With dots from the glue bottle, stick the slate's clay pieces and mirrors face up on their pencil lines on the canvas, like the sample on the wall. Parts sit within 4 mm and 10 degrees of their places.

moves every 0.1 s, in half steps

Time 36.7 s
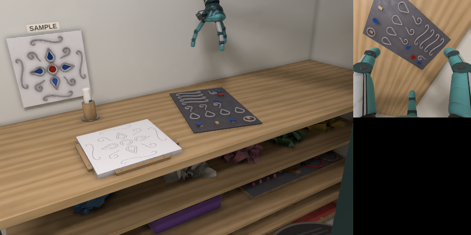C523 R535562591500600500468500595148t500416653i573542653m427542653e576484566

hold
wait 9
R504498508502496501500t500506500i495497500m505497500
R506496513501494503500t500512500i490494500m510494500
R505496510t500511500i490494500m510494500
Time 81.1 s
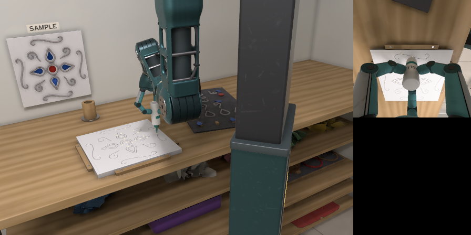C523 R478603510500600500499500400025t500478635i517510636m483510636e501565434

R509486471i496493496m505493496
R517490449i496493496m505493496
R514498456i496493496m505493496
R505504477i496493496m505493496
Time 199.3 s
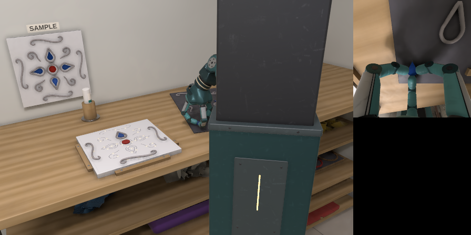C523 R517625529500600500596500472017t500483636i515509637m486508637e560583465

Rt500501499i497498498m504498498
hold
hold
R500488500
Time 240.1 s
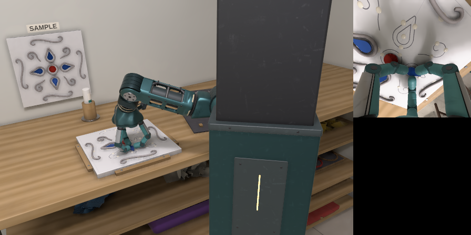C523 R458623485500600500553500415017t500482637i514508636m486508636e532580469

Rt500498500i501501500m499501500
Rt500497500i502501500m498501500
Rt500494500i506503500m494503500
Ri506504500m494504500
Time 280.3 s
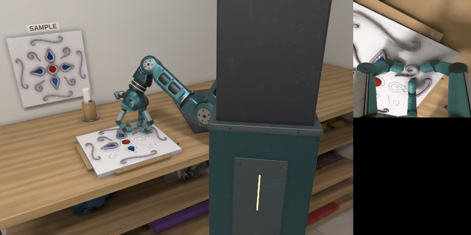C523 R460624518500600500592500538039t500472636i524514637m476514637e525596492

R500486500
R500478500
R500484500
R500494500
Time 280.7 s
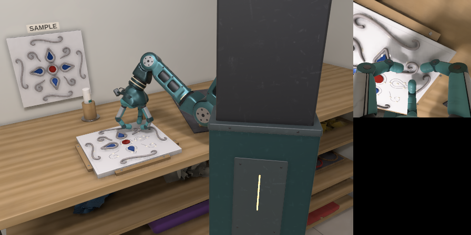C523 R460620518499600500592500538039t500472636i524514637m476514637e524595493

hold
hold
R493498502500498500500t500504500i498499500m502499500
R482496505500494500500t500506500i496497500m504497500
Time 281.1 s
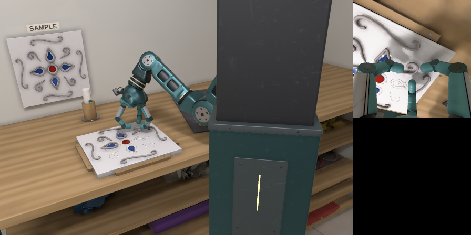C523 R458620519500600500592500540037t500474636i523513637m477513637e523595493

R468492509500486500500
R454490512500480500500t500504500i496497500m504497500
R436492515500476500500i496498500m504498500
R427494517500472500500t500502500
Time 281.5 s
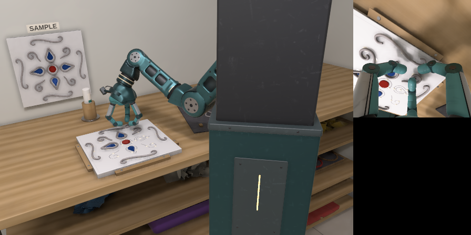C523 R447618522500600500584500554026t500479636i518511637m482511637e515589497

R436500515500476500500t500500499i497498498m503498498
R455508511500482500500t500501500i499500500m501500500
R475512507500490500500i498499499m502499499
R489512503499496502500t500502499i496498498m504498498
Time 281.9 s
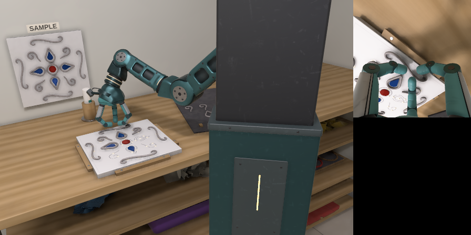C523 R438620524501600500578499563022t500480636i516509636m484509636e506580502

R497508501t500501500i500500501m499500500
Rm498501501
R500500500
hold
R500502500
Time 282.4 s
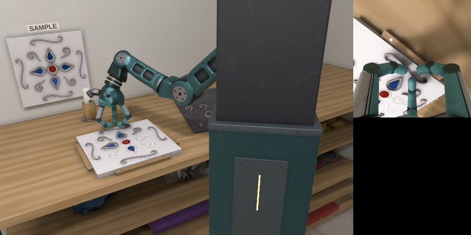C523 R438621524500600500577500563022t500480636i516509637m483510636e506580502

R500506500
R500512500
R500512500502498501500
R500508500
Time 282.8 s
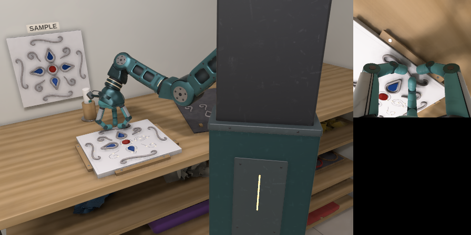C523 R438623524500600500577500564022t500481636i516510637m483510636e506581501

R500504500500500500500
hold
Rt500499501m500500501
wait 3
R502500501t500499501m500500501
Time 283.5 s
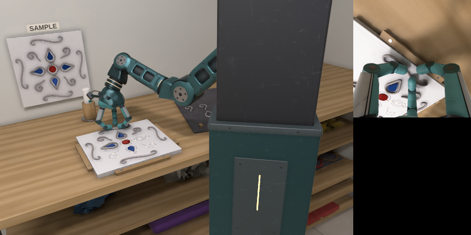C523 R438623524500600500577500564022t500480636i516510637m483510636e506580501

R502494501
R500490500
R500486500
R501488498
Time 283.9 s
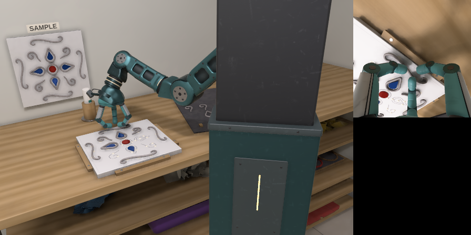C523 R438621524500600500577500564023t500480637i516510637m483510637e506580502

hold
R500500500t500501500
hold
R501500503t500498500i503502500m498501500
R508498509500504500500t500495500i505503500m496503500
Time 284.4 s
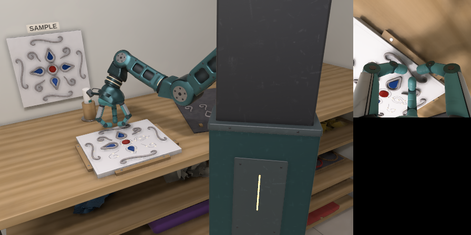C523 R438620524500600500577500563025t500479637i518510637m482510637e506580502

R520498517500510500500
R536498533500516500500
R552496548500524500500
R569494566500532500500
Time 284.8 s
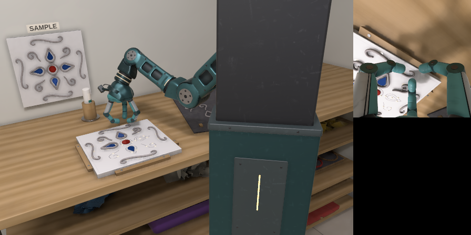C523 R447620532500600500586500551033t500475637i521512637m479512637e511583503

R582494579500540500500
R590496586500544500500
R593496589501546498500
R595498591501546498500
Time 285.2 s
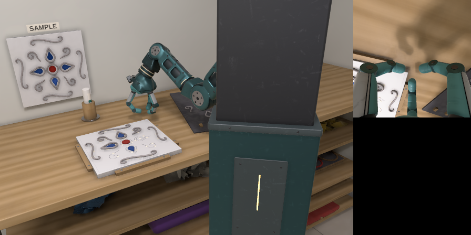C523 R467619551500600500598500520033t500475637i521512637m479512637e523588508

R595500589501548498500
R593500589500548500500
R593498589500546500500
R593500589501546498500
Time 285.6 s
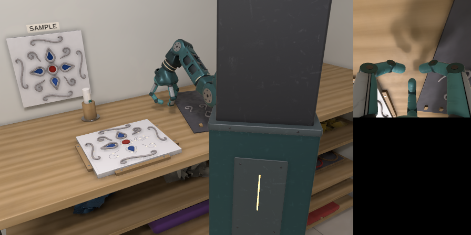C523 R488619570499600499599501484033t500475637i521512637m479512637e533589514

R593500591503546499500
R593500589503546499500
R593500589501544498500
R593500589501544498500
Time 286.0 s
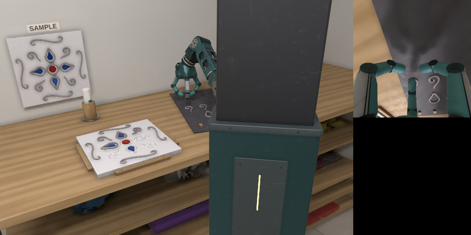C523 R509619590500600499588500452033t500475637i521512637m479512637e541586522

R593498589502544501500
R593498589502542501500
R593500589501540498500
R590500586501538498500
